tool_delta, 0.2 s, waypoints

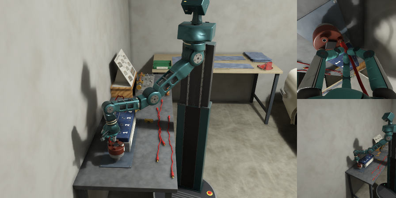R -246 886 1269, -22 85 47, -48 -52 70, 6, tips 0 -16 152, 10 6 149, -6 3 147. Base. Camera 1069, 0 44 90, 100 1 0

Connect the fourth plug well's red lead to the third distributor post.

R500493513500500500501t500500500i481489487m514492491 B500500500
